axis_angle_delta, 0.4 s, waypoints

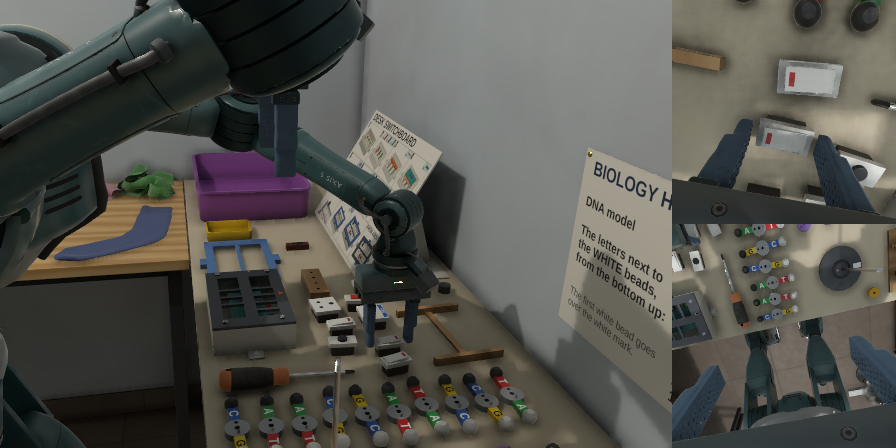R 349 -50 389, 0 0 -100, 0 -100 0, 110. L 559 129 34, 0 0 -100, -100 -3 0, 55. Base. Camera 244 -726 562, 24 91 -35, 97 -24 4

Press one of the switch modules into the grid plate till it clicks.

left position: 0.0 0.0 -0.2; rotation: -0.99 0.11 0.00 0.2
base: 0.0 0.0 0.0
